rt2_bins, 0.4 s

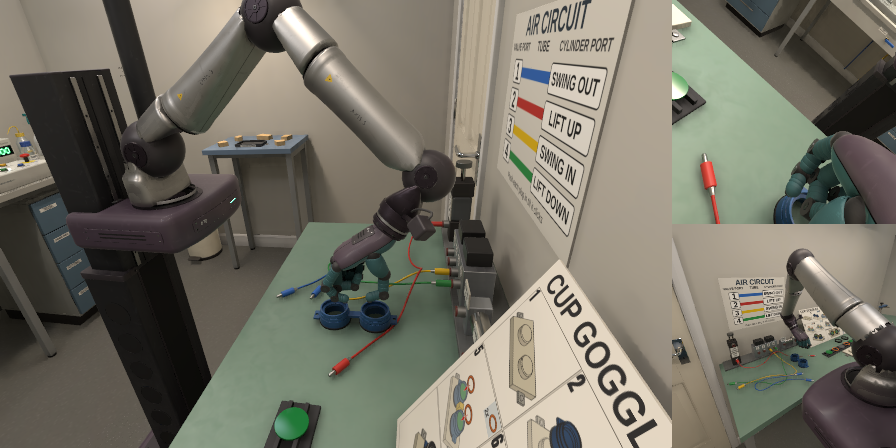R 488 -137 79, 1 -5 -100, -98 -19 0, 15, tips 17 26 106, 18 68 107, 6 44 74, -10 40 66, -21 39 59. Base. Camera 585 -603 454, -23 87 -43, 97 22 -7

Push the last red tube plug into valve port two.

0 119 100 96 132 128 61 216 128 128 128 128 128 128 128 128 128 128 128 128 128 128 128 128 128 128
